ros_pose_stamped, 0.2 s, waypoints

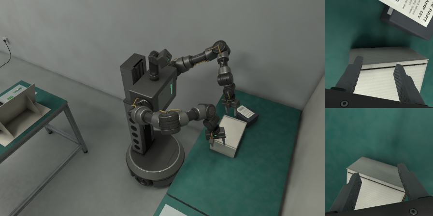R 581 -174 924, 29 9 -95, -87 -38 -31, 60. L 573 159 883, 25 1 -97, 95 -21 24, 51. Base. Camera 710 -1060 2097, -35 61 -71, 88 47 -3
right_pose: {position: {x: 0.5810, y: -0.1737, z: 0.9235}, orientation: {x: -0.824, y: 0.545, z: -0.099, w: 0.120}}
right_gripper: {position: 0.0600}
left_pose: {position: {x: 0.5726, y: 0.1587, z: 0.8826}, orientation: {x: 0.771, y: 0.624, z: 0.100, w: 0.077}}
left_gripper: {position: 0.0510}
base: {forward: 0.0000, left: 0.0000, turn_left: 0.000}

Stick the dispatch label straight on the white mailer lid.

right_pose: {position: {x: 0.5822, y: -0.1732, z: 0.9266}, orientation: {x: -0.789, y: 0.606, z: -0.067, w: 0.078}}
left_pose: {position: {x: 0.5844, y: 0.2154, z: 0.8776}, orientation: {x: 0.788, y: 0.591, z: 0.137, w: 0.106}}
